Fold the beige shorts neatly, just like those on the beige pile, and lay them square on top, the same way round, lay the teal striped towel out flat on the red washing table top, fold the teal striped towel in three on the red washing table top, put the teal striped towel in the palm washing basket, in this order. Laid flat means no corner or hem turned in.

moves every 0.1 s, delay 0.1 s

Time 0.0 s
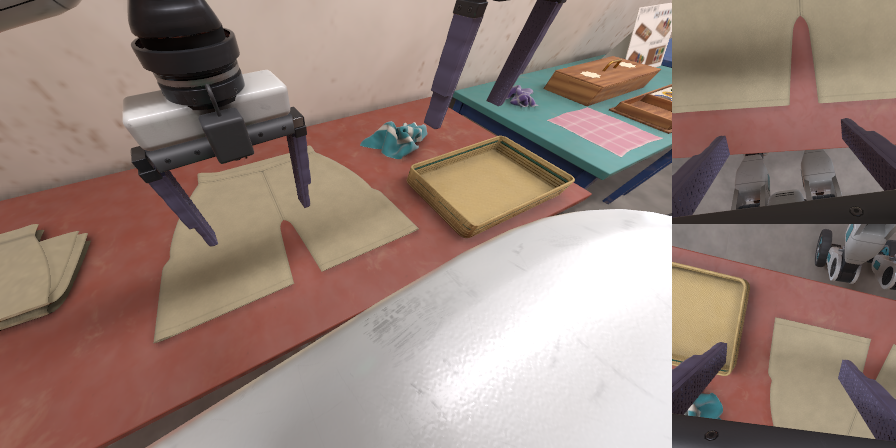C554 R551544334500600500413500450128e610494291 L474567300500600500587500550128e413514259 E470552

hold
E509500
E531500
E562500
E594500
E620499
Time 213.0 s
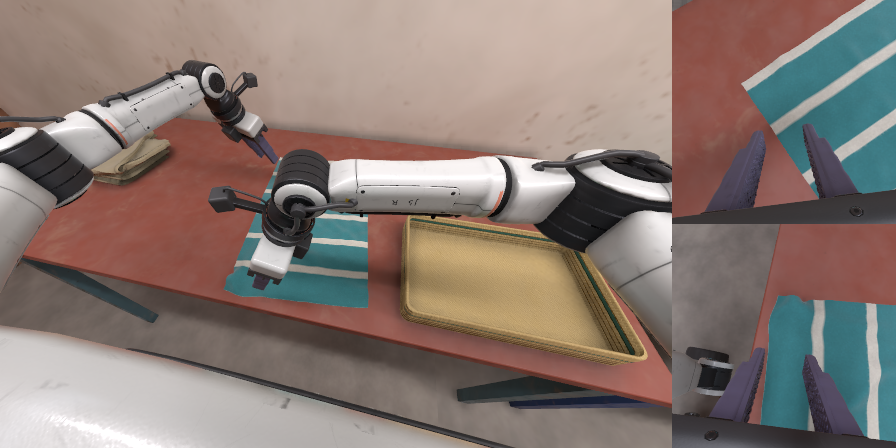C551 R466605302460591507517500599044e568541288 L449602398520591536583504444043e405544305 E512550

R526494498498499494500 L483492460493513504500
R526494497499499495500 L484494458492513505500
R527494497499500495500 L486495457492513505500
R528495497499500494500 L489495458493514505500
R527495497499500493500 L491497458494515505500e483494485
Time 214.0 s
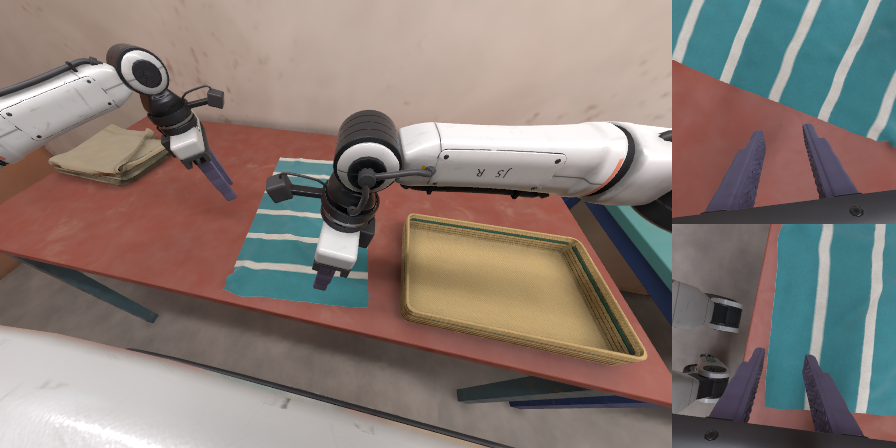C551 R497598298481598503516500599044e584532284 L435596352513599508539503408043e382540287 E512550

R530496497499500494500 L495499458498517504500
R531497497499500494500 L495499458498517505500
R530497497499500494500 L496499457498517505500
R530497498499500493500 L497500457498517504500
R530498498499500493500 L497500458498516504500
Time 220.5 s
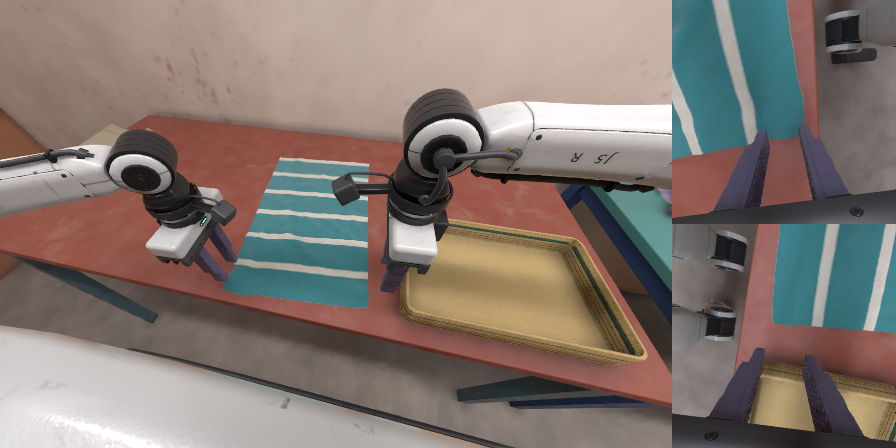C551 R525596296500600500516500599044e597526277 L443610307500600500484500401034e374542277 E512550

hold
hold
hold
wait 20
R497505501500500500496 L500501500500499500505
R493510502500499500500 L501503500
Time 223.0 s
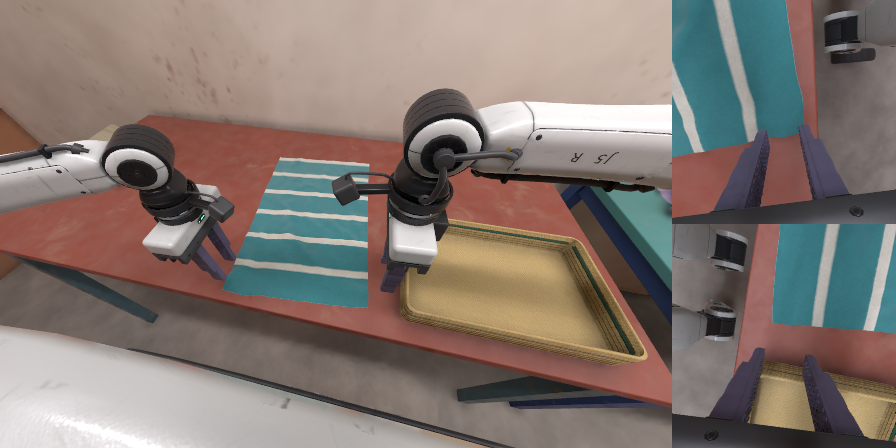C551 R525596296500600500516500599044e597526277 L443609308500600500484500401034e374542277 E512550

R489516503 L501505500500499500500
R486519503500499500500 L500506501
R486522503500498500500 L500507501500498500500
R487523503 L501508500
R490524502501498501500 L501510500500498500500
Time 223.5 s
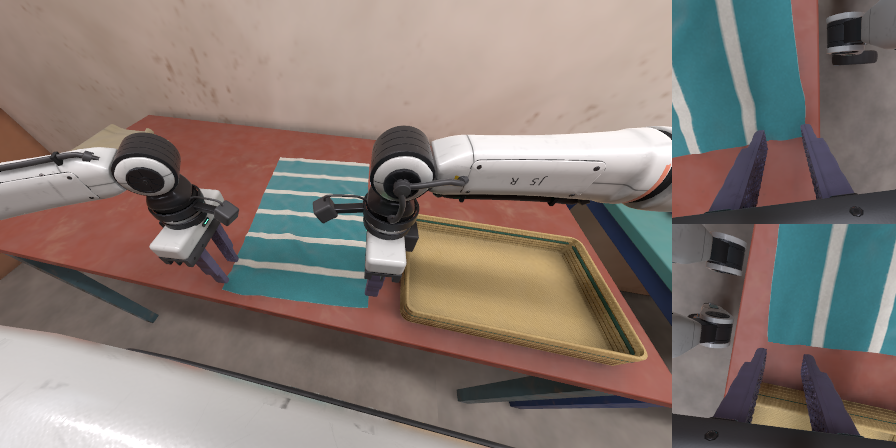C551 R518606298501600499513501599040e591531281 L443612308500600500487500401039e374542277 E512550

R494524502 L500512500
R496525501 L500515500
R499525500 L500517500
R500520500 L500515500
R500514500 L500512500
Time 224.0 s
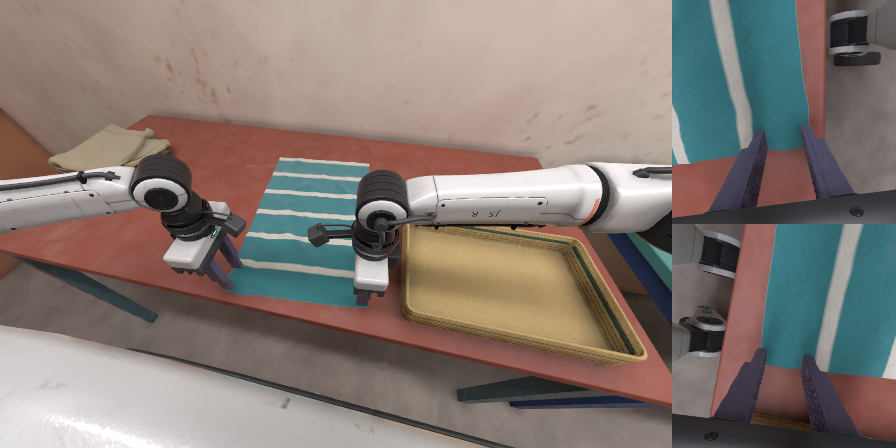C551 R516620298500600500512500599040e588538283 L443620308500600500488500401039e375545277 E512550

R500507500 L500507500
hold
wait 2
R500500500 L500500500
R500501500 L500501500
R500503500
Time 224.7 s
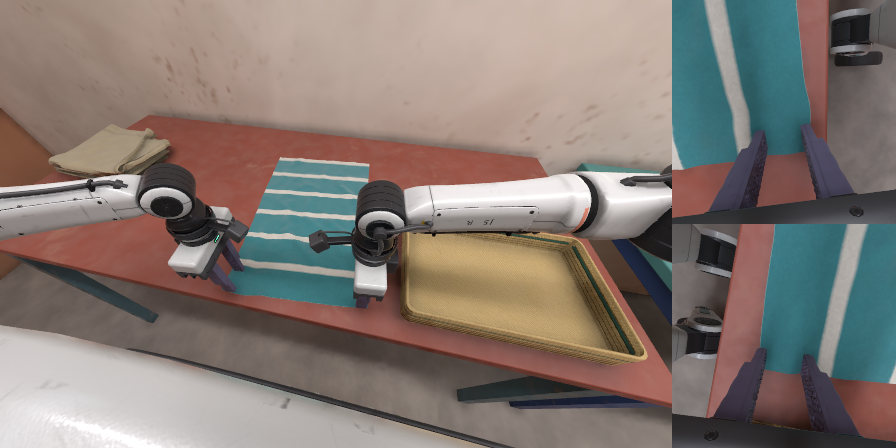C551 R516623298500600500512500599040e588540283 L443622308500600500488500401039e375545277 E512550

R500503500 L500501500
R500502500 L500502500
R500502500 L500502500
R500503500 L500502500
L500503500
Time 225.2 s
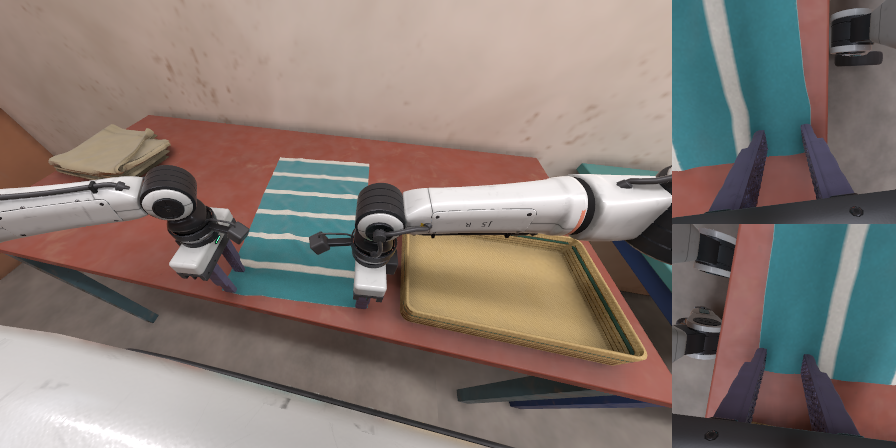C551 R516624298500600500512500599040e588541283 L443623308500600500488500401039e375546277 E512550

R500503500 L500503500
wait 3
R500502500
hold
hold
R500502502500500500490 L500502502500500500490
R501503507500500500490 L501502507500500500490
R501502508500500500490 L501502508500500500490
L500502505
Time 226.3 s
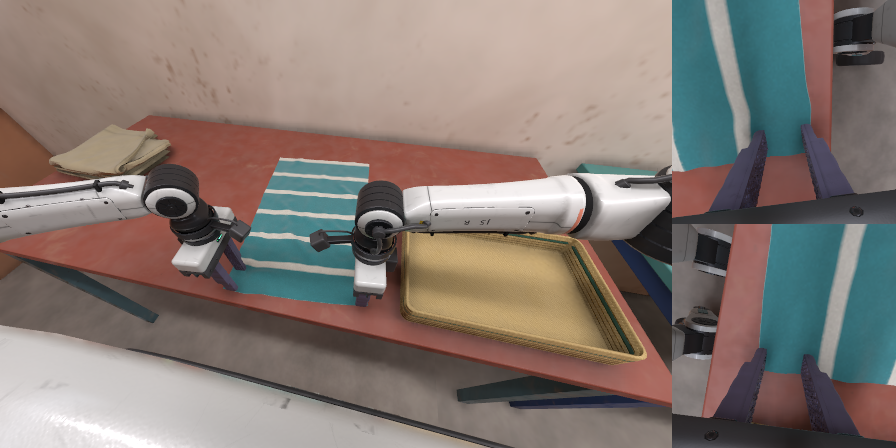C551 R516624300500600500512500599040e588541283 L443623310500600500488500401036e375546278 E512550

R500503501500500499490 L500502501500499500490
R500503500500500499490
hold
hold
hold
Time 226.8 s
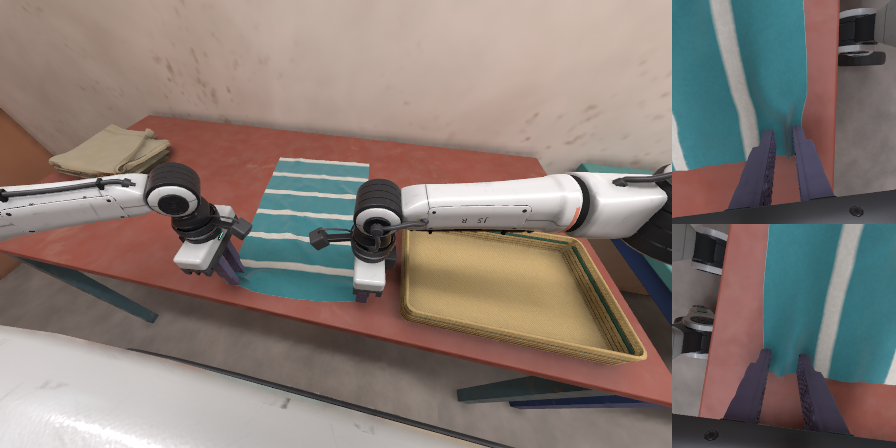C551 R516624300500600500512500599025e587541283 L443623310500600500489500401020e376546279 E512550

hold
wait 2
R501502503500500500490 L500502503500500500490
R501503507500500500490 L500502507500500500490
R501503507500500500494 L500502508500500500490
R501502504500500500494
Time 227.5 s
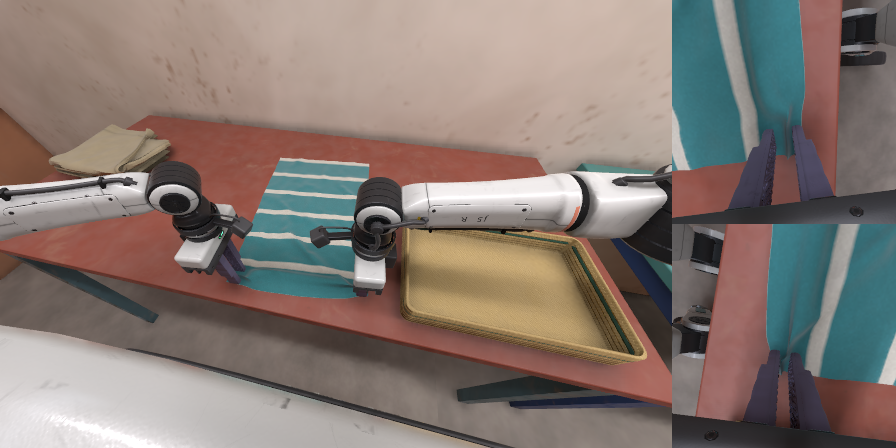C551 R516624302500600500512500599011e587541284 L443623311500600500489500401020e376546279 E512550

L500502502500500500495
R500503501 L500503501500500500495
hold
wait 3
R501498500 L500498500
R501493499 L499493499
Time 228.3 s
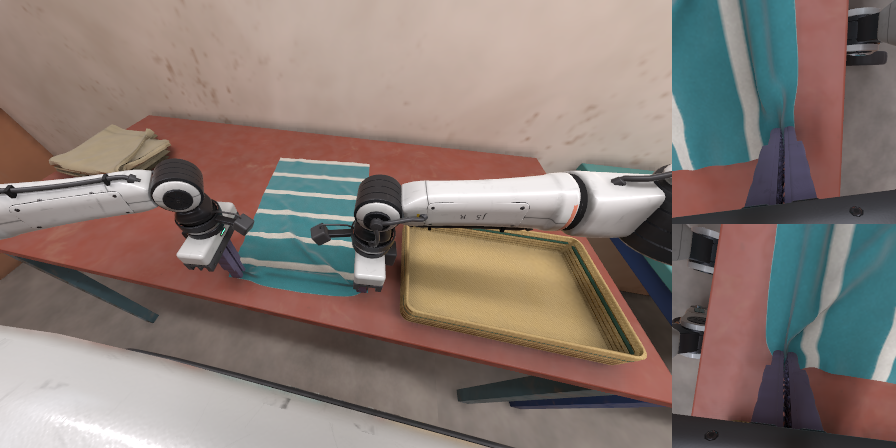C551 R516624303500600500512500599003e587541284 L443623312500600500489500401003e377547280 E512550

R500487498 L499487498
R500482496 L499482496501501500500
R500481494 L499481494
R500481493499499500500 L499481494499500500500
R499482492496499500500 L499482492496500500500
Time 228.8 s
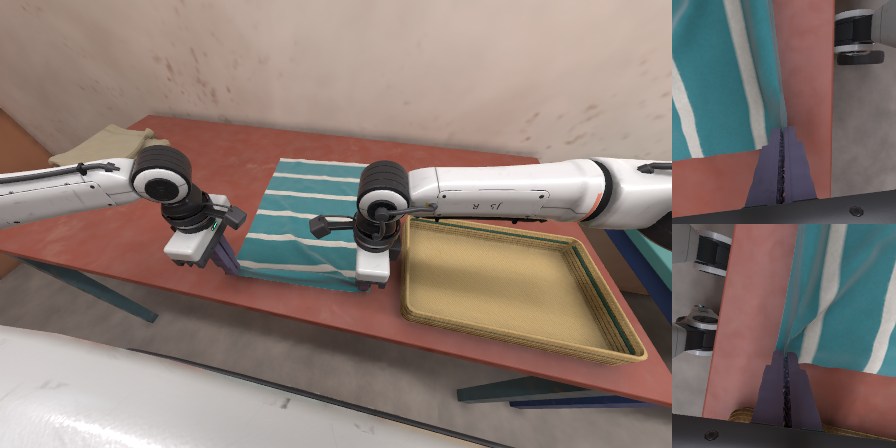C551 R516616301500600500512499599003e588537283 L443616310500600501488501401003e375544278 E512550

R499482490494500500500 L499482490494500500500
R499483489493500501500 L498483489493500501500
R499483488493500501500 L498483488493500501500
R498483487494500500500 L499483487494500501500
R498483487494500500500 L499483487494500501500
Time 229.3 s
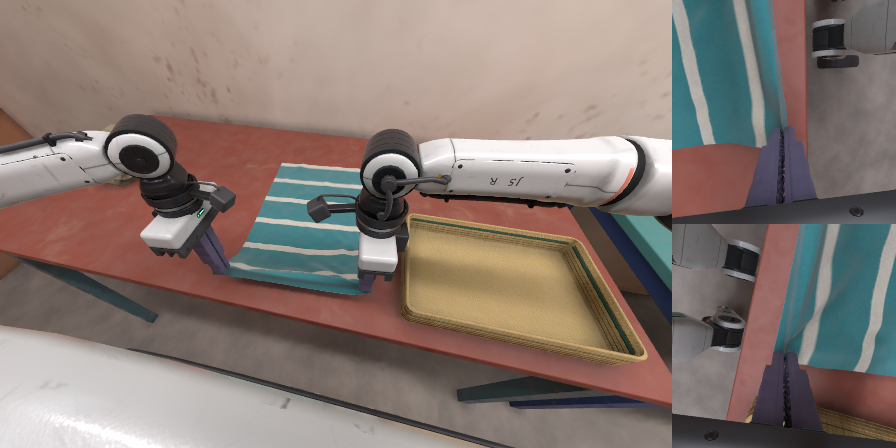C551 R516606295499600490511510599003e589534282 L442606305499600491488491401003e375542278 E512550

R498484486494500501500 L499484487494500501500
R499485487494500501500 L498485487494500501500
R499488489495500500500 L499488489496500501500
R499491493 L499491493497500500500
R500495496499500500500
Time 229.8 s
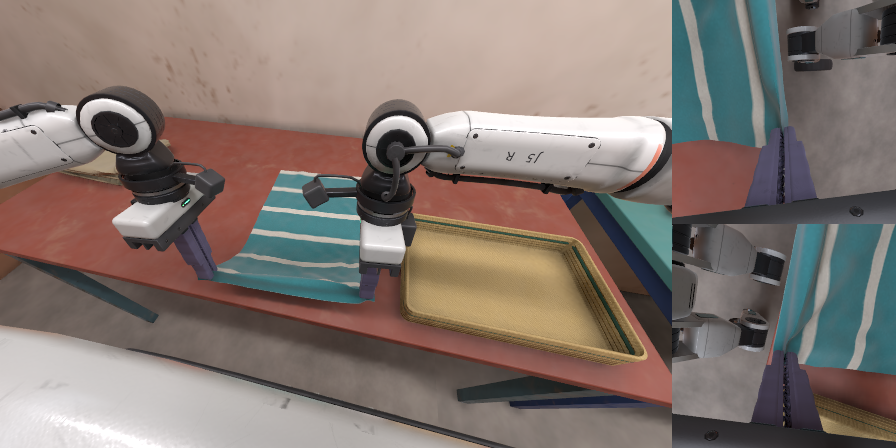C551 R515597288498598480511520597003e589531282 L442597298498598481489481402003e375540279 E512550

R500499499499500500500 L500499499499500500500
hold
hold
hold
hold
R500498504499500500500 L500499504499500500500
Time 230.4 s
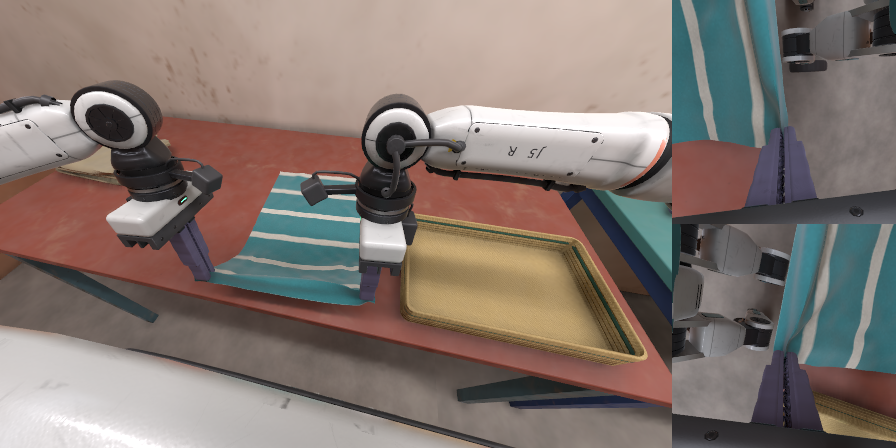C551 R514596287498598479511521597003e589531282 L442596297498598480489479403003e376540279 E512550

R501497508 L501497508498500500500
R501496513498500500500 L502496513498500501500
R501495516498500501500 L502495517498500501500
R501496518498500501500 L502496519497500501500
R502497519497500500500 L503497519497500501500
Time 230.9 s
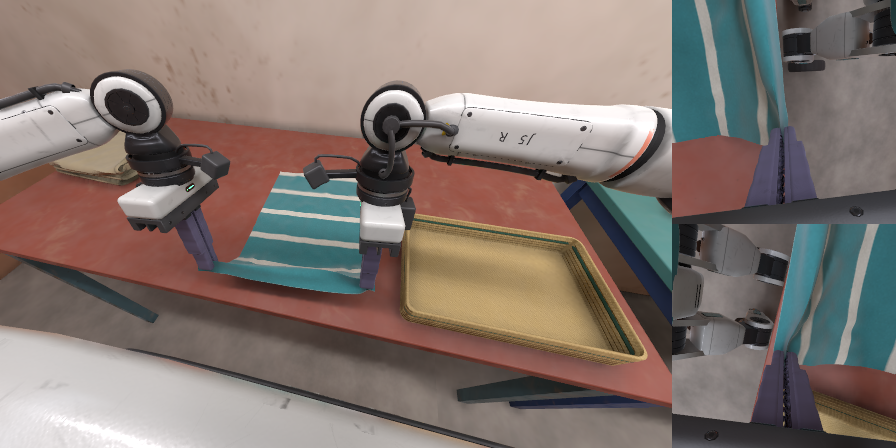C551 R515594292497597476511524597003e587531283 L442594302497597476489476403003e379540283 E512550

R502498519497500500500 L503498518498500500500e511497513
R502498519497500500500 L502498518498500500500
R502498519498500500500 L502498519497500500500
R502499519498500500500 L502499519497500500500e511496512
R502499519497500501500 L502499519498500501500e511491512
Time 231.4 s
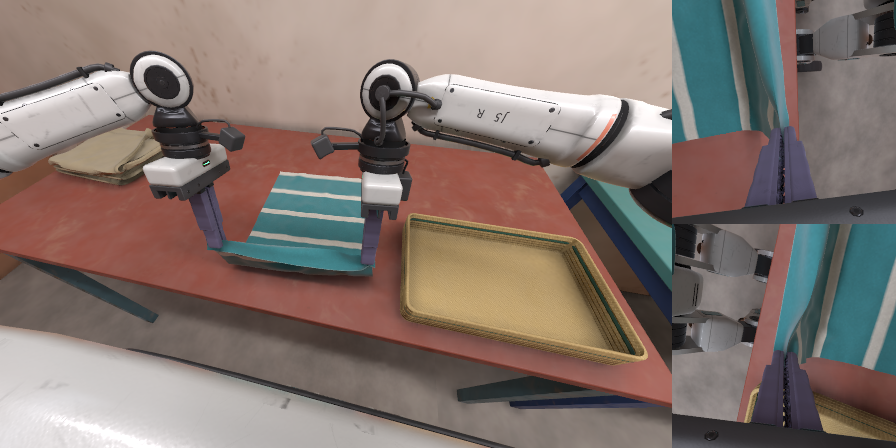C551 R516593303497596471511529595003e583531285 L444593313497595470489470405003e385540291 E512550

R502499518497500501500 L502499519498500501500e512492512
R502500519498500500500 L502500519497500500500
R502502519498500500500 L502502519498500500500
R502506518498500500500 L501506518498500501500
R502509516498500500500 L501509517498500501500
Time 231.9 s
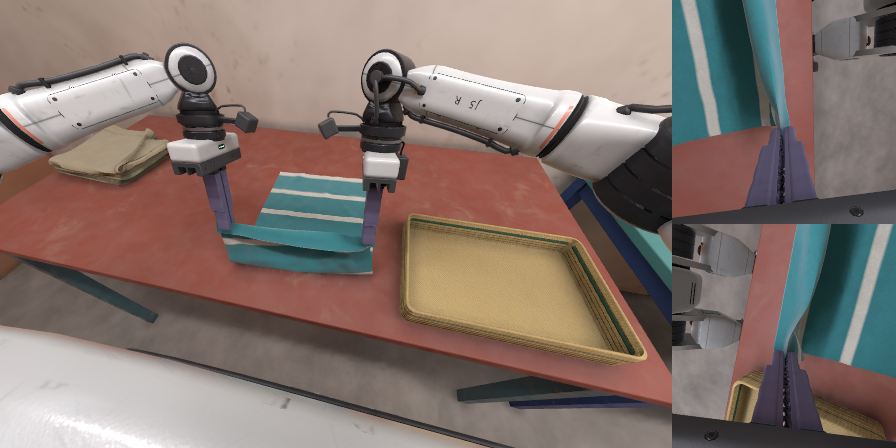C551 R517593314496594465510535593003e576533287 L445593323496594465489465407003e392538297 E512550

R501512515498500500500 L502511515498500500500
R501513513 L501513513499500500500
R502511510499500500500 L501512510499500500500
R501508507e495504501 L501509506e505487504
R500505503500500500500e496502501
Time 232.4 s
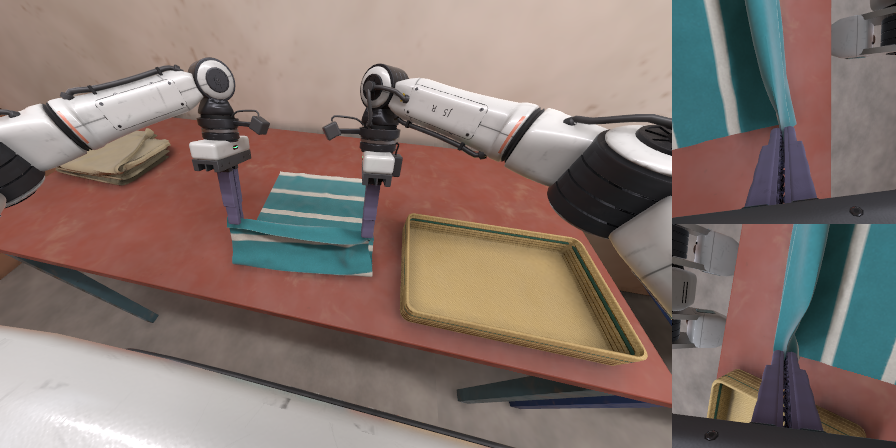C551 R518599321495592461510539592003e568536288 L446599331496592461489461409003e398540302 E512550

Re499501500 L500500501
hold
hold
hold
hold
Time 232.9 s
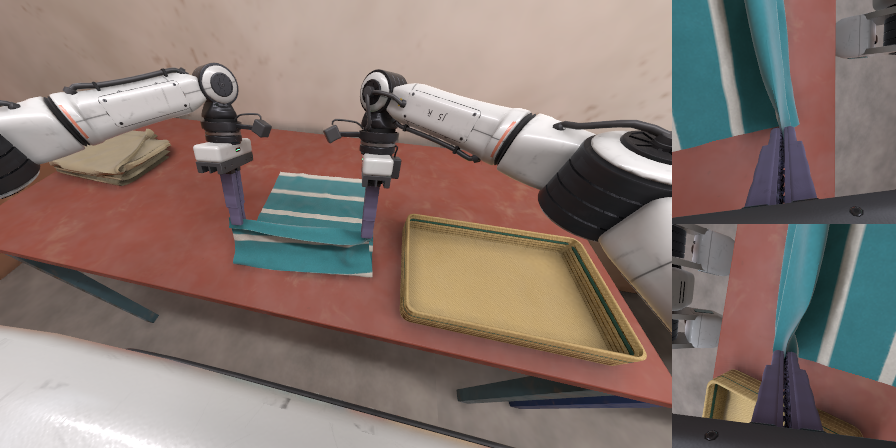C551 R518600322495592461510539592003e567537288 L446600332496592461489461409003e399537302 E512550

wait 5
R501500499 L500500499 B501500501
R500500497 L500500497 B503500502
R500500495 L500500496 B505500503
R500500493 L501500495500501500500 B506500504
R500500492499501500500 L501500493 B508500505
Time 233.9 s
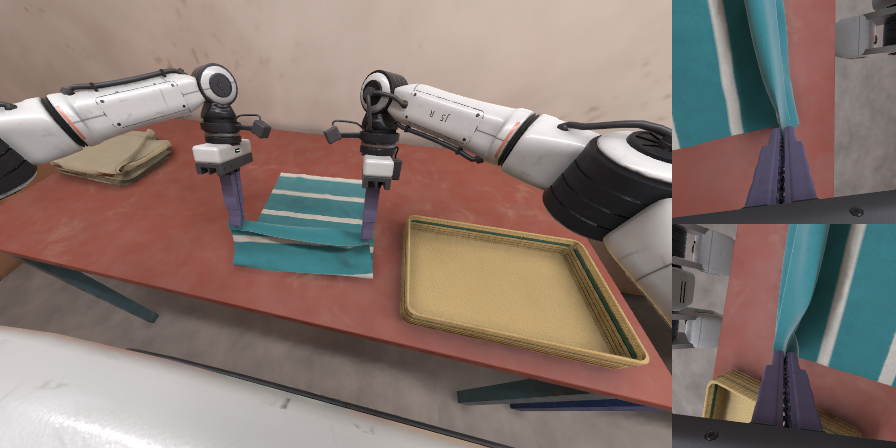C551 R518600321495592461510539592003e568537288 L446600331496592461489461408003e398537302 E512550

R501500490 L501500491 B510500506
R502501488500501500500 L502501491499501500500 B511500506
R502500487500501500500 L502500490 B513500507
R502500486500501500500 L502500489500501500500 B514500508
R502500485500502500500 L502500489500502500500 B514500509
